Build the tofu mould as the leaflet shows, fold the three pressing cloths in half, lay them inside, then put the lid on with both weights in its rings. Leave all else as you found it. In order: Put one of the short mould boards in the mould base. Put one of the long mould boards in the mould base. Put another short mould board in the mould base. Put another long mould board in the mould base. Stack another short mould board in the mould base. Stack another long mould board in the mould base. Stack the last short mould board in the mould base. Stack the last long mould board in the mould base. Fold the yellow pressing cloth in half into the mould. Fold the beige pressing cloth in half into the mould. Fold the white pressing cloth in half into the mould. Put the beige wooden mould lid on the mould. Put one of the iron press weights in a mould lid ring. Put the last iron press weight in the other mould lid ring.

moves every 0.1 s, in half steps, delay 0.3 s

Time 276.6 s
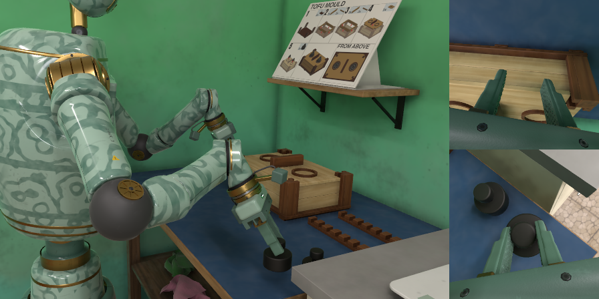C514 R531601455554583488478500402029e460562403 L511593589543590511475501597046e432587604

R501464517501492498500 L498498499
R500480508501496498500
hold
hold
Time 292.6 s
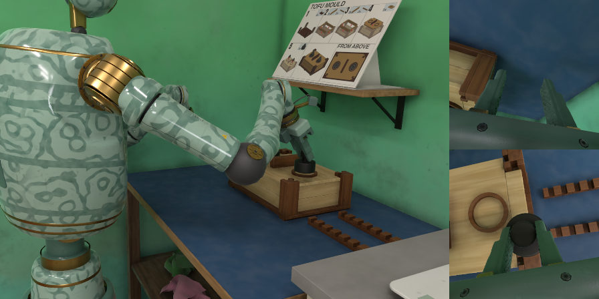C514 R562578551548584526548500412029e511562478 L482593622537590524445500584046e402587611

R509518554
R505518535502496501500
R502510516
hold
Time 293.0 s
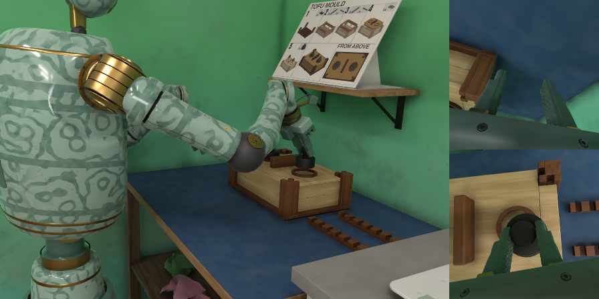C514 R565579565546584530556499417029e511560488 L482593622537590524445500584046e402587611

hold
R498496499501500498500
hold
hold
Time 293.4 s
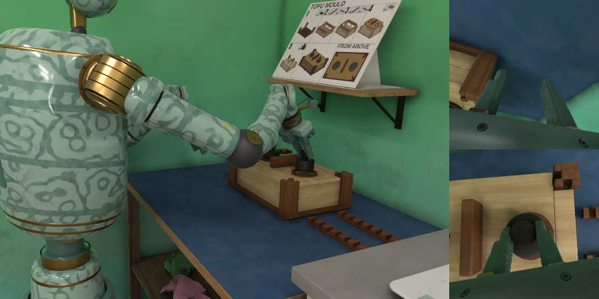C514 R566582570545584531557500418029e510559492 L482593622537590524445501584046e402587611

R498498496
R499502494
R499504494
R497506498
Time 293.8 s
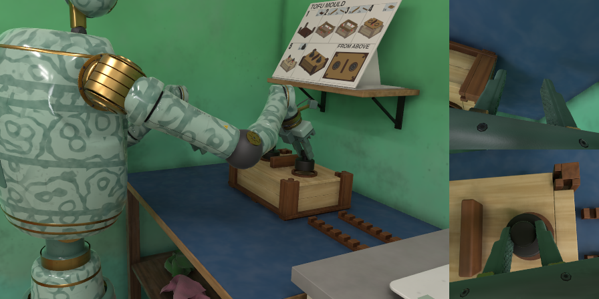C514 R566583570545584531557500418029e510560492 L482593622537590524445501584046e402587611

R497508501
R497508501
R498504499
R497502498
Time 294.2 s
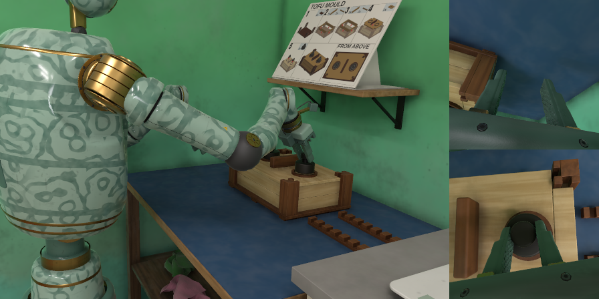C514 R566585570545584531557500418029e510560491 L482593622537590524445501584046e402587611

R497500498
hold
hold
R498496499
